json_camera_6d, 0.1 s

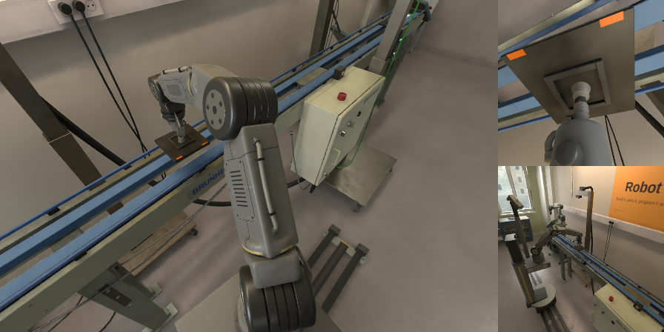R -227 -87 790, 0 67 74, -79 46 -41, 0. Base. Head -38 48. Camera 630, 0 -67 -74
{"arm": {"position": [-0.227, -0.087, 0.790], "rotation": [0.615, 0.587, -0.527, -0.788, 0.457, -0.412], "gripper": 0.000}, "base": [0.000, 0.000, 0.000], "head": [-0.663, 0.839]}

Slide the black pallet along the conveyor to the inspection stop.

{"arm": {"position": [-0.227, -0.087, 0.790], "rotation": [0.615, 0.586, -0.527, -0.788, 0.458, -0.411], "gripper": 0.000}, "base": [0.010, -0.065, -0.018], "head": [-0.661, 0.839]}
